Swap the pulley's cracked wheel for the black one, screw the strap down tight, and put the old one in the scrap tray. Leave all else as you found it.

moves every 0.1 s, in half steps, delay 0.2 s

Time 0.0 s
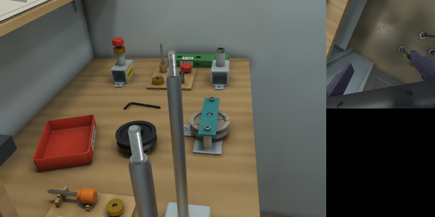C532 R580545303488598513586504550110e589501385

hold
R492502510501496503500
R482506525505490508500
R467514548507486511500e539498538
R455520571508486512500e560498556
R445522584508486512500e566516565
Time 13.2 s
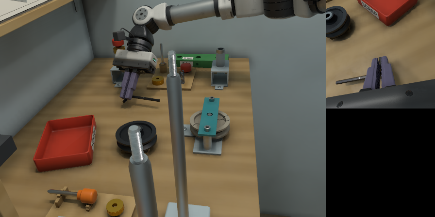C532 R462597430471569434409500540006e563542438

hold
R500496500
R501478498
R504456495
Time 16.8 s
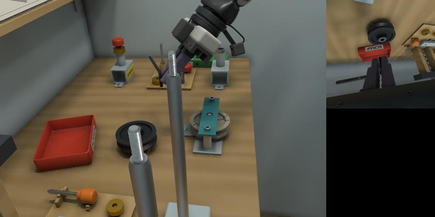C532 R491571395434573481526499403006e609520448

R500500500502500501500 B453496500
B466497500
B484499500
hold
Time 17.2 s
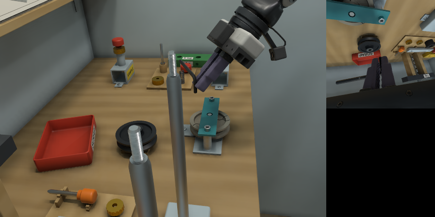C532 R509570384433572482526500403006e626520438

hold
hold
hold
hold
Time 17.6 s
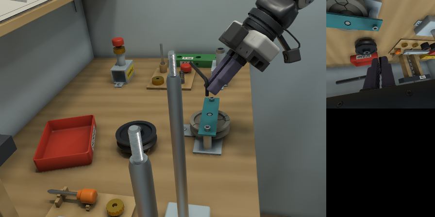C532 R511570382434573482526500403006e630520436

hold
hold
hold
R500516500
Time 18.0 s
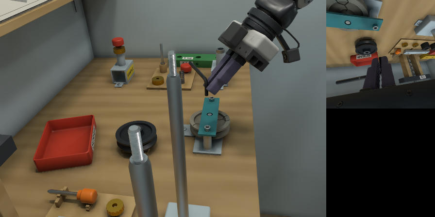C532 R512570382434573482526500403006e630520436

R500534500
R500552500
R500560500
R500556500e497534503
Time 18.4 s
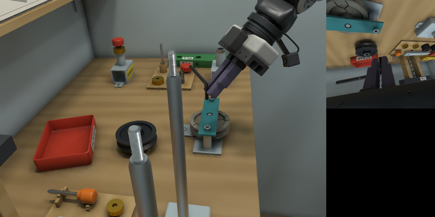C532 R512573382434573482526500403006e629522436

R500542500e496524500
R501522498e501512503
hold
hold
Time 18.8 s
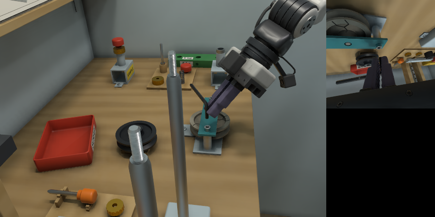C532 R512584382433572482526500403006e629529437

hold
R500504500
R500508500
R500512500
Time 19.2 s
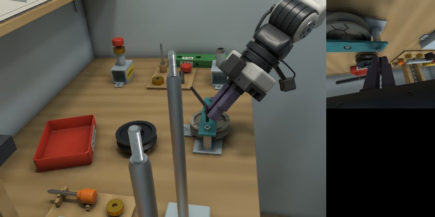C532 R512585381433572482526500403006e628529437

R500514500
R500512500
hold
hold
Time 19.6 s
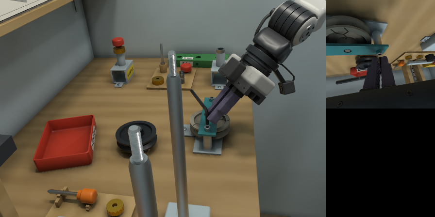C532 R512587381434573482526500403006e628531437

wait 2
R500502500500498500500
R500504500500492500500
R499504502500488500500
R499502502500488500500
